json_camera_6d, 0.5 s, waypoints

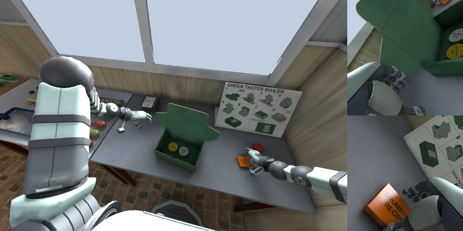R 409 252 675, 0 62 78, 1 -78 62, 70, tips 13 0 106, 17 81 107, 3 84 105, -11 85 102. L -161 52 677, 13 60 79, -87 44 -19, 45, tips 13 -11 104, 18 -67 105, 3 -68 105, -11 -68 102. Base. Camera 697, 0 -65 -76
{"right": {"position": [0.409, 0.252, 0.675], "rotation": [-1.000, -0.005, 0.008, 0.009, -0.782, 0.623], "gripper": 0.070, "thumb": [0.013, 0.000, 0.106], "index": [0.017, 0.081, 0.107], "middle": [0.003, 0.084, 0.105], "ring": [-0.011, 0.085, 0.102]}, "left": {"position": [-0.161, 0.052, 0.677], "rotation": [0.467, 0.663, -0.584, -0.874, 0.444, -0.195], "gripper": 0.045, "thumb": [0.013, -0.011, 0.104], "index": [0.018, -0.067, 0.105], "middle": [0.003, -0.068, 0.105], "ring": [-0.011, -0.068, 0.102]}, "base": [0.000, 0.000, 0.000]}

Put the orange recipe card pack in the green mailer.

{"right": {"position": [0.408, 0.261, 0.684], "rotation": [-1.000, -0.006, 0.008, 0.010, -0.784, 0.621], "gripper": 0.081, "thumb": [0.013, -0.009, 0.103], "index": [0.017, 0.085, 0.105], "middle": [0.003, 0.084, 0.105], "ring": [-0.011, 0.084, 0.102]}, "left": {"position": [-0.162, 0.052, 0.677], "rotation": [0.467, 0.664, -0.583, -0.874, 0.445, -0.194], "gripper": 0.045, "thumb": [0.013, -0.010, 0.104], "index": [0.018, -0.067, 0.105], "middle": [0.003, -0.068, 0.105], "ring": [-0.011, -0.068, 0.102]}, "base": [0.000, 0.000, 0.000]}
